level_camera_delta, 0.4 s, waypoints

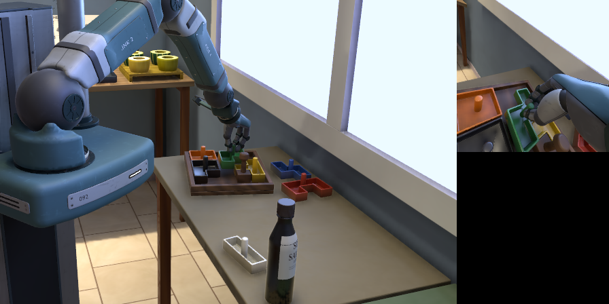R 34 565 1543, -13 97 20, 73 -4 68, 6, tips 15 36 124, 23 58 125, 6 57 125. Base. Camera 647, 1 35 94, 100 -4 0

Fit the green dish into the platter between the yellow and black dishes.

R501521499500500500494t501510497i499494498m500495497 B500500500
